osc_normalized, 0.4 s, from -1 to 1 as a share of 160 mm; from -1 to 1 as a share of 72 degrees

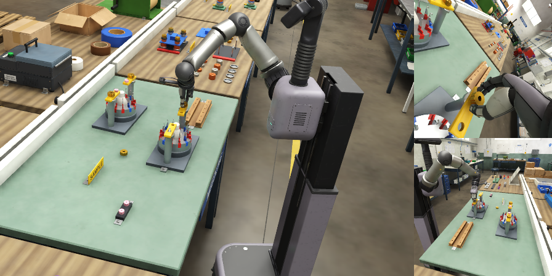R 442 -179 172, 0 0 -100, -30 -95 0, 28, tips 12 19 104, 20 60 105, 6 60 105, -8 36 47. Base. Camera 602 1470 1000, -14 -85 -51, -99 10 11

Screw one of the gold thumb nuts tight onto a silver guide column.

[0.002, -0.007, 0.002, 0.001, 0.000, 0.638, 0.12, 0.001, -0.018, 0.000, 0.000, 0.012, 0.000, -0.001, 0.013, 0.000, 0.000, -0.007, 0.034, 0.000, 0.000, 0.000]
